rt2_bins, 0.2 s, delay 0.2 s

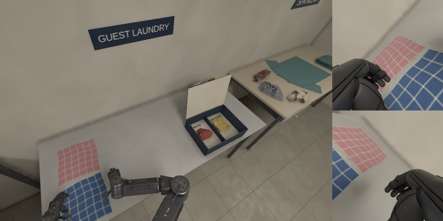R 471 -192 148, 10 1 -100, 99 11 10, 58, tips 12 4 104, 18 74 106, 3 75 105, -10 75 102, -23 76 91. L 467 67 144, 10 -2 -99, -99 13 -11, 58, tips 13 -4 105, 18 -74 105, 3 -74 105, -10 -75 102, -23 -75 92. Base. Camera 119 -304 1116, 54 -33 -77, -47 -88 5

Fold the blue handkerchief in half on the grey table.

0 126 154 124 126 131 125 73 128 128 128 128 128 128 128 128 128 128 128 128 128 128 128 128 142 124 128 129 132 73 128 128 128 128 128 128 128 128 128 128 128 128 128 128 128 128 128 128
